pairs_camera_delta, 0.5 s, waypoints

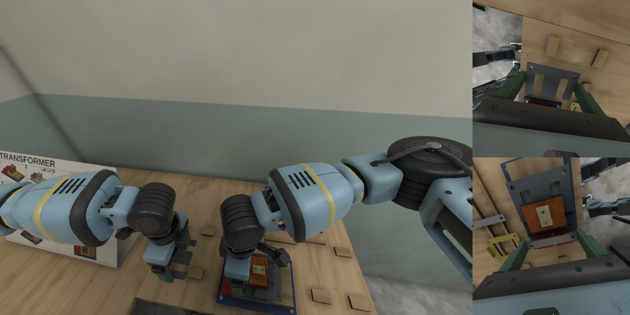R 10 277 429, 1 79 61, -16 61 -78, 95. L -154 256 443, 0 79 62, 15 -61 78, 95. Head 0 38. Camera 563, 0 -79 -62

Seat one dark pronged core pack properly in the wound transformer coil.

R: position x=+4 y=+4 z=+2 rotation rx=+0.1 ry=+0.0 rz=+0.0 grip=-10 | L: position x=+0 y=+0 z=+0 rotation rx=+0.0 ry=+0.0 rz=+0.0 grip=-10
